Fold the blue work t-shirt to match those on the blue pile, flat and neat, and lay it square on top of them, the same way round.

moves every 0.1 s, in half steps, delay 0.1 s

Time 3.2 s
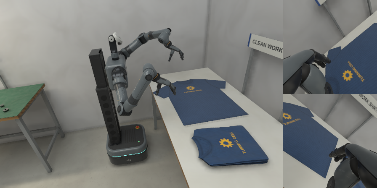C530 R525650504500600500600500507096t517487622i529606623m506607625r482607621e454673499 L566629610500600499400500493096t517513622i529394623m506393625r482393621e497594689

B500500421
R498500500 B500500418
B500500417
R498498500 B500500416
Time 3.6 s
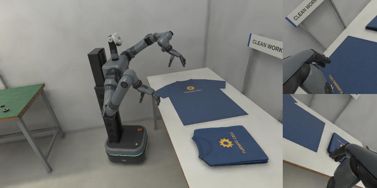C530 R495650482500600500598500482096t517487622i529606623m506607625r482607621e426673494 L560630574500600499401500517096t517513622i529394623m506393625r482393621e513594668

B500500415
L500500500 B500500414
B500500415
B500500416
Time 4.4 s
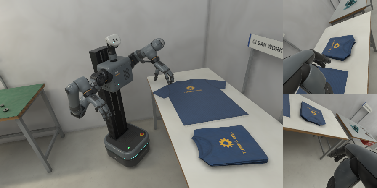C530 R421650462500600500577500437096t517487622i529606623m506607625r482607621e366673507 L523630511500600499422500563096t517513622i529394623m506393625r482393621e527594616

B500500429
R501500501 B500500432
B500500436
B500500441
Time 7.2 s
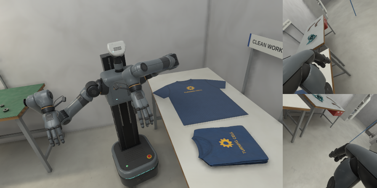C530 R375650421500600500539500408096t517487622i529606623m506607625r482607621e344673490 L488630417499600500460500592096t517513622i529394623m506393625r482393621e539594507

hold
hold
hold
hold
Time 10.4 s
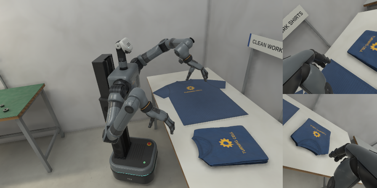C530 R516650423500600500598500479096t517487622i529606623m506607625r482607621e439673436 L583630513500600499402500520096t517513622i529394623m506393625r482393621e542594603

B500500565
B500500558
R498500498 B500500552
L500498498 B500500546
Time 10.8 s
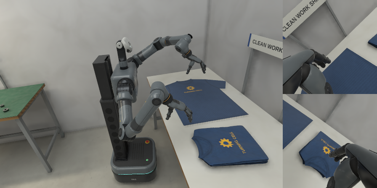C530 R541650439500600500600500498096t517487622i529606623m506607625r482607621e463673438 L589630541500600499400500501096t517513622i529394623m506393625r482393621e531594621

R498500498 B500500539
L498500498 B500500532
B500500524
B500500516
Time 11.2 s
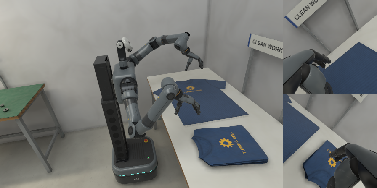C530 R553650450500600500600500510096t517487622i529606623m506607625r482607621e478673441 L590630557500600499401500490096t517513622i529394623m506393625r482393621e522594632

R496500498 L500500496 B500500508
hold
hold
hold
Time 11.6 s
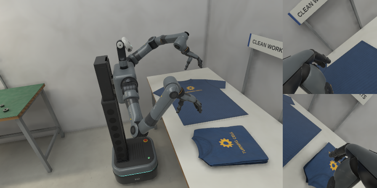C530 R555650453500600500599500512096t517487622i529606623m506607625r482607621e481673442 L590630560500600499401500488096t517513622i529394623m506393625r482393621e520594634

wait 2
L498502498498500500500
L495506489492502503500
L490510481483504506500
L486514470475504507500
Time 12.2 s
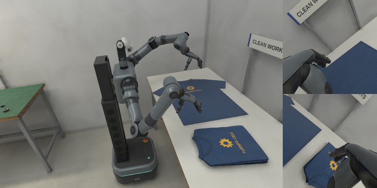C530 R555650452501600500599500512096t517487622i529606623m506607625r482607621e481673442 L590630558500600497401499488096t517513622i529394623m506393625r482393621e520595634

L479514461465504510500e504520521
L474512452456504515500e503526527
L466504445447502518500e504536531
L459494443439500523500e504544537
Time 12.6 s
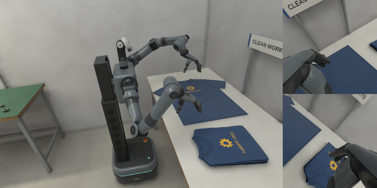C530 R555650452501600500599500512096t517487622i529606623m506607625r482607621e481673442 L585633549491596472401489493096t517513622i529394623m506393625r482393621e521599638

L456480444430498528500e499550544
R500500502 L454462450421494533500e496554546
L456442460417488538500e492560549
L462422477410484545500e488566551
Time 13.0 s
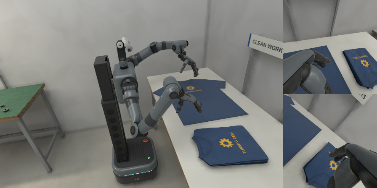C530 R555650452500600500599500512096t517487622i529606623m506607625r482607621e481673442 L575628535476566429405468502096t517513622i529394623m506393625r482393621e521610647

L476408501405482553500e479568556
L492396529402478559500e473568555
L511396558403472565500e467570554
L529404588400470572500e461572554
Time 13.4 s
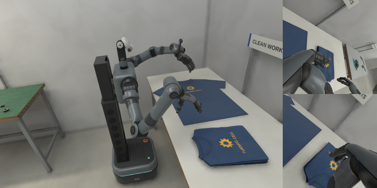C530 R555650453500600500599500512096t517487622i529606623m506607625r482607621e481673442 L569606534476495403421442522096t517513622i529394623m506393625r482393621e517623658

L546422618400468578500e451570552
L559450642401464581500e446564550
L565484659403462585500
L566524669405460587500e434556542
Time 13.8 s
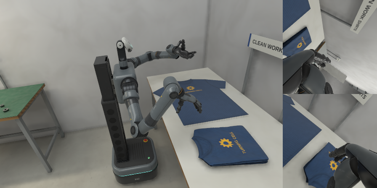C530 R555650453500600500599500512096t517487622i529606623m506607625r482607621e481673442 L580587559522429433450433554096t517513622i529394623m506393625r482393621e507636669

L558566670409458587500e433554534
L542606666413454588500e427546533
L521636658417452588500e426534531
L496656645417450588500e428528525
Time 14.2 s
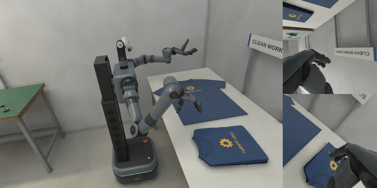C530 R555650453501600500599500512096t517487622i529606623m506607625r482607621e481673442 L595600598581441499467454582096t517513622i529394623m506393625r482393621e491646678

L474670632412444590500e433524520
L454664615409440584500e442520513
L442638592411438572500e453520508
L443610570414440558500e463520504
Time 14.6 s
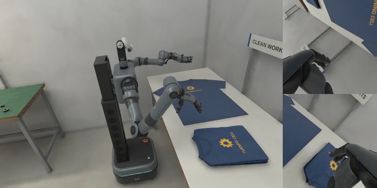C530 R555650453501600500599500512096t517487622i529606623m506607625r482607621e481673442 L590638629585517549453486587096t517513622i529394623m506393625r482393621e476651683

R500500498 L449588554422440547500e474518501
L454568545429442538500e480516500
L459552537436444530500e482516498
R500498502 L462542532441446525500e484516496
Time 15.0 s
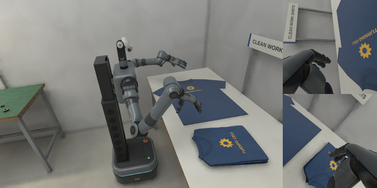C530 R555650452500600500599500512096t517487622i529606623m506607625r482607621e481673442 L577660642545574550420509560096t517513622i529394623m506393625r482393621e469656683

L467534526449450522500e484514498
L471528521455454519500e488512499
L476522517460458517500e490510499
L478518515466462514500e490510497
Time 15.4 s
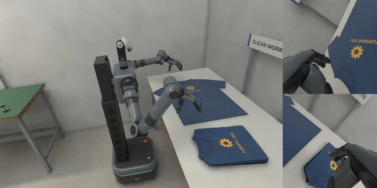C530 R555650453501600500599500512096t517487622i529606623m506607625r482607621e481673442 L569669647516595526403511521096t517513622i529394623m506393625r482393621e465659683

R500500500 L482514514472468511500e492508497
L485512510479474509500e494508497
L489508507483482508500e494504499
L493504505489488507500
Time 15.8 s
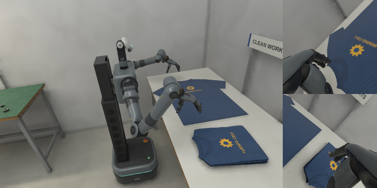C530 R555650453501600500599500512096t517487622i529606623m506607625r482607621e481673442 L564673649503600506400503494096t517513622i529394623m506393625r482393621e463661682

L496502501496492503500
L498502500
hold
L500500500500500500500
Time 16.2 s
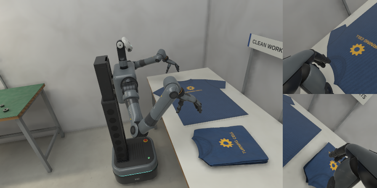C530 R555650453500600500599500512096t517487622i529606623m506607625r482607621e481673442 L563674649500600500401500487096t517513622i529394623m506393625r482393621e463661682

hold
hold
R500500500500498500500
R505502507498494498500
R512504516497486494500e498502500
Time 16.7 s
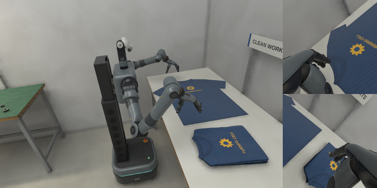C530 R555650453501600500599499513096t517487622i529606623m506607625r482607621e481673442 L563674649500600500401500487096t517513622i529394623m506393625r482393621e463662682

R517506526495478491500e496500500 L500500502
R522506537493472489500e496500500
R524508547494464485500e498502502
R527510556494458481500e496506503
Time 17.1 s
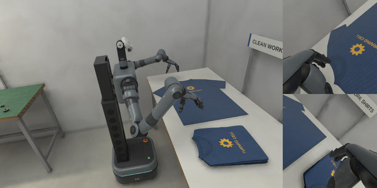C530 R560651459508600496595493531096t517487622i529606623m506607625r482607621e481673442 L563674650500600500401500487096t517513622i529394623m506393625r482393621e463661682

R530512566495454477500e496506503
R531512578497450473500e494506503
R527512590500448470500e494508503
R524510598502446466500e492508503
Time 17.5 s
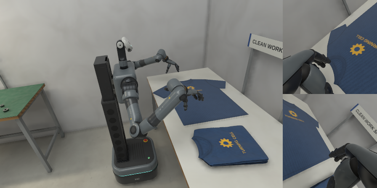C530 R567653475527596498575480563096t517487622i529606623m506607625r482607621e480674443 L563674650500600500401500487096t517513622i529394623m506393625r482393621e463661682

R520508601507448463500e489510505
R515504607511450459500e487510504
R513500608516454456500e487512506 L500500498
R509494604522462454500e485512506
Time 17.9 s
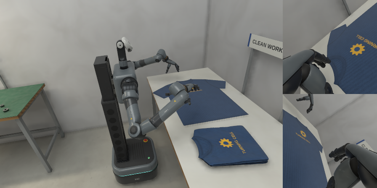C530 R573655499551584517537461584096t517487622i529606623m506607625r482607621e478675443 L563674650500600500401500487096t517513622i529394623m506393625r482393621e463662682

R508488596528474455500e485512506 L500500500
R510480582533484460500e487512504
R515464560539496464500e491510505
R524448537546510473500e496506503
